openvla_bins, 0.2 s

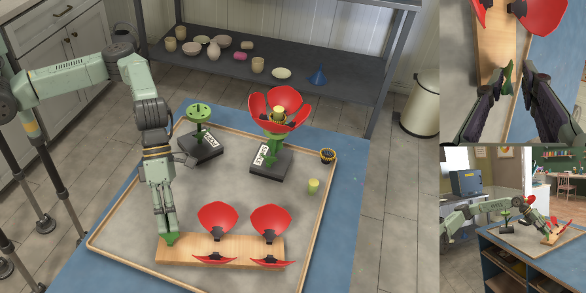R -113 170 873, 16 98 5, -6 6 -100, 26. Base. Camera 816, 0 -72 -70

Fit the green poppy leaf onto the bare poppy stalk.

128 128 129 128 128 128 16 128 128 128
